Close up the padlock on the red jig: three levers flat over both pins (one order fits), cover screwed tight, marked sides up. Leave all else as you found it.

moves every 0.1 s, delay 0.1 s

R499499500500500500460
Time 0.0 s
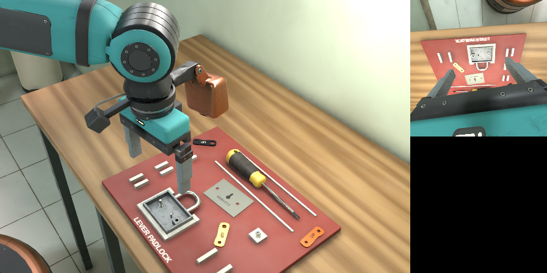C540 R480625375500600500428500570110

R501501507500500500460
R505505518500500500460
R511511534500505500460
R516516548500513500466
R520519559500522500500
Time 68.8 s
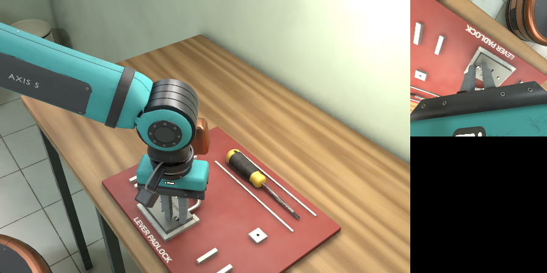C540 R486653373500600500400500497015

R499499500500427500500
R499499500500430500500
R499499500500448500500
hold
hold
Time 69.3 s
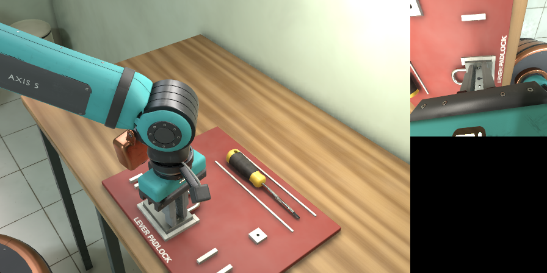C540 R486653373500600500439500421015

hold
hold
hold
R499498499500522500485
R499498499500544500500
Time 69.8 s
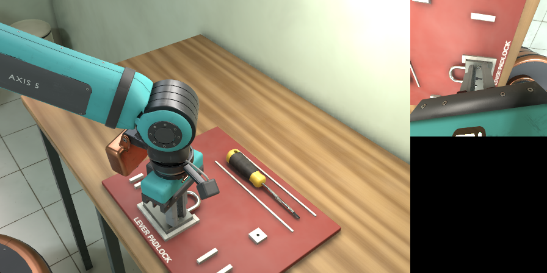C540 R486653373500600500444500417015

R499498500500563500500
R499498500500571500500
R498498500500573500500
R498498500500574500500
R498498500500574500500
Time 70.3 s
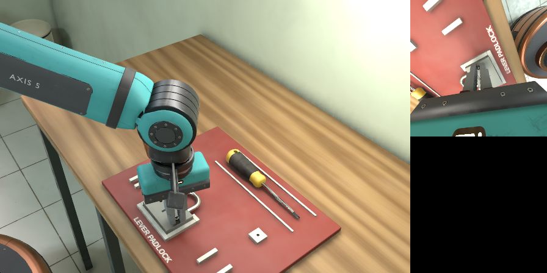C540 R486653373500600500401500486008

R499498500500575500500
R499498500500575500500
R499498500500575500500
R499498500500574499500
R498498500499574500500
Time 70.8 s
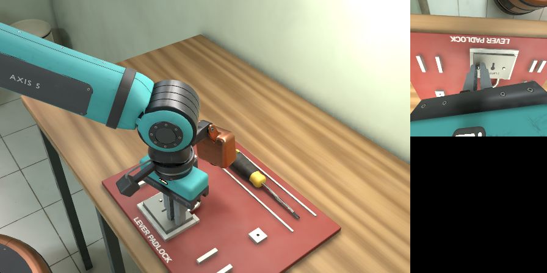C540 R486653373500600500435499576008

R498498500499574500500
R499498500499574500500
R499498500499574500500
R499498500499574500500
R499498500500575500500
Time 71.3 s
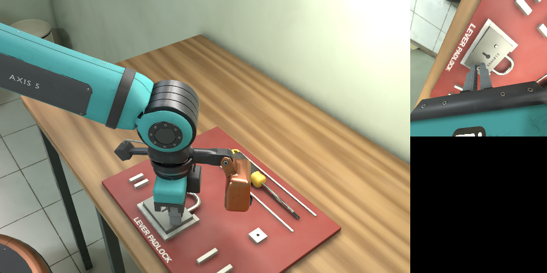C540 R486653373500600500529500596008

R499498500500575500500
R498498500500575500500
R498498500499574500500
R499498500499574500500
R499498500500574500500
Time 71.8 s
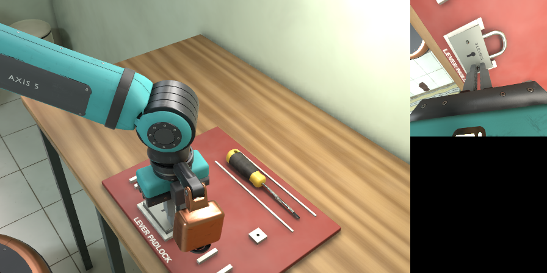C540 R486653373500600500596500527008

R499498500500574500500
R499498500500575500500
R499498500500575500500
R499498500500572500500
R499498500500557500500
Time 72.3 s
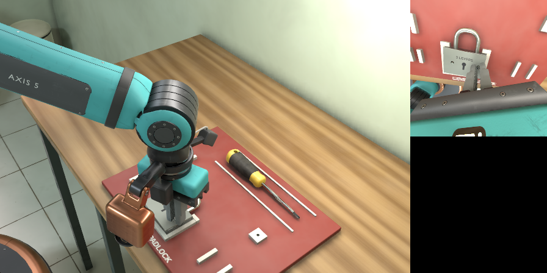C540 R486653373500600500575499434008

R499498500501539500510
R499498500501522500507
hold
hold
hold
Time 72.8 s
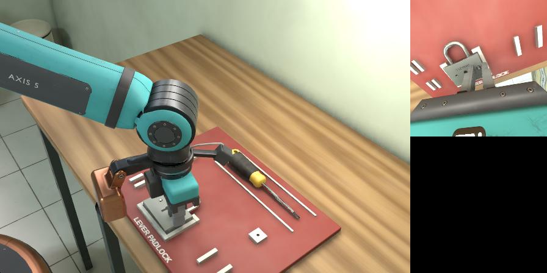C540 R486653373500600500539500408015

hold
hold
R498485500499498501500
R499472502499494502535
R505463512497482505500
R513463523494470509500
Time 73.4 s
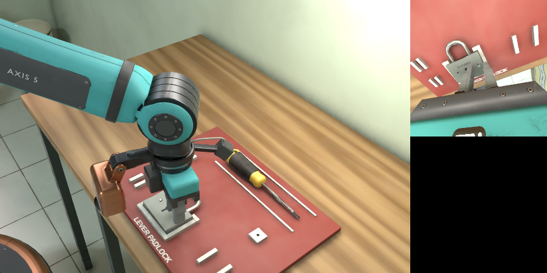C540 R486647373498600499544500410042

R520473533491459512500
R524483537489453513500
R525491537487451512500
R525494536486450510500
R525495535484450507500
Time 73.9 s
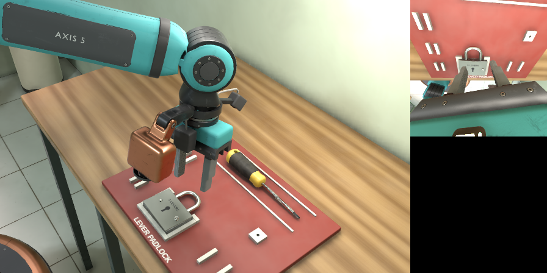C540 R495640386489597480587500451050

R526495534483449505500
R528495535483449503500
R530495536482450501500
R532495539483451498500
R533497540484453496500
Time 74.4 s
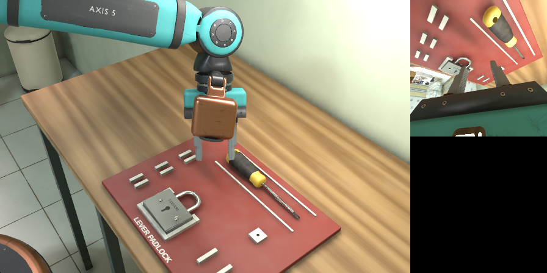C540 R506639400507589456599500516050

R530503536487458495500
R526510529489466495500
R518515517493476495500
R510517508496485496500
R504512502
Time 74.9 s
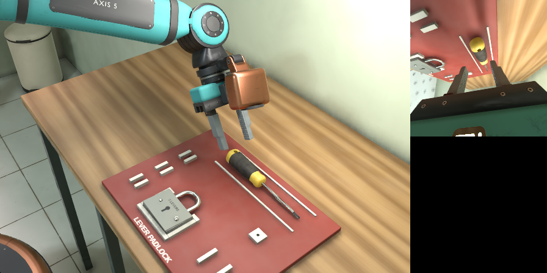C540 R516643410532581452582501557050

R501507500
hold
hold
hold
hold
R501508496
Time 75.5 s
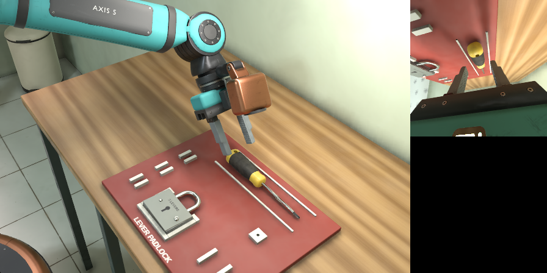C540 R516645411535581453581500559050

R504517492
R506524490
R507524490
R505519492
R503513494
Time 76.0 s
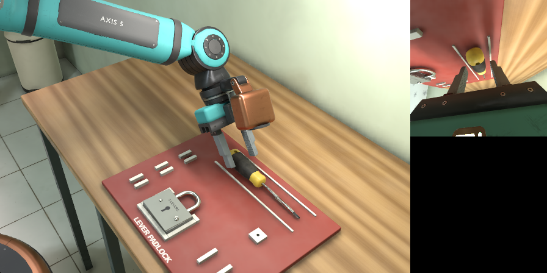C540 R519653407535581453581500559050

hold
R500503498
hold
R499499499500500500460
R499499500500500500460
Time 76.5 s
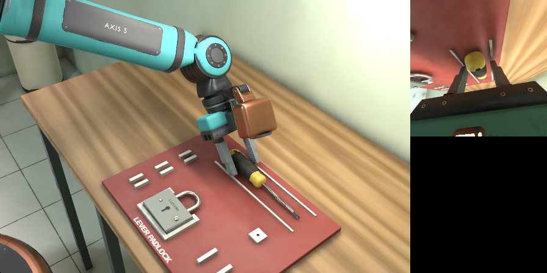C540 R519655406535581453581500559044

R499498500500500500460
R499498500500500500490
R499498500500500500490
R499498500500500500490
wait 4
R499479500503500501500
R497459500507501503500
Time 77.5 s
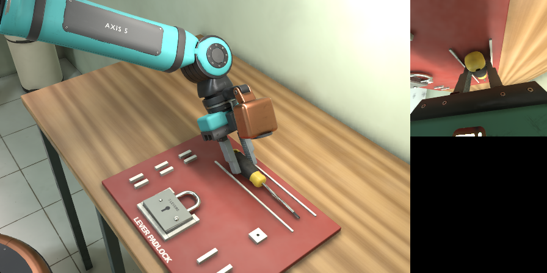C540 R519655406534581453581500559033

R487438498515502508500
R475429495524504512500
R465428490532505517500
R461433485537506519500
R462439479540506521500
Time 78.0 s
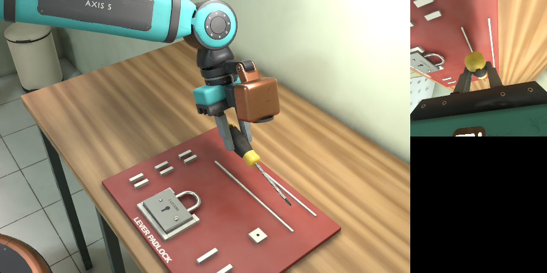C540 R512632404520595474584497555033

R465444474542507522500
R468449467542506522500
R470454462543506522500
R470461456542506522500
R469467452542507522500
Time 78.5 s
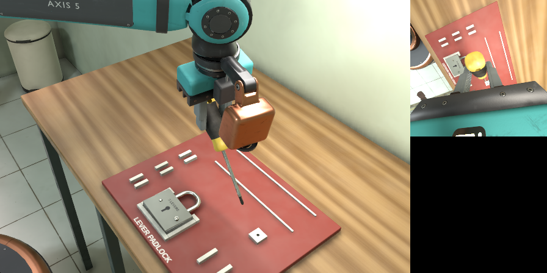C540 R500613393492596528589495544033

R466476452538506520500
R465485455534505518500
R468498465526504513500
R474509475518503509500
R482515486
